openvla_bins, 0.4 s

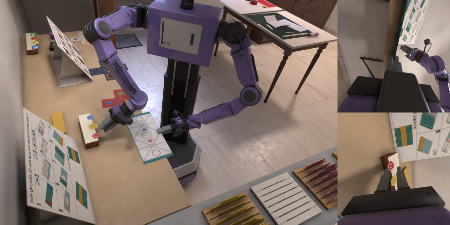R -302 71 1133, -79 61 10, -45 -47 -76, 20. L -48 99 1252, -91 23 -36, 8 -73 -68, 1. Base. Camera 1726, 8 -73 -68

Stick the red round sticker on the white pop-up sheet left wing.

122 141 137 128 128 128 54 128 128 128 128 128 128 0 128 128 128
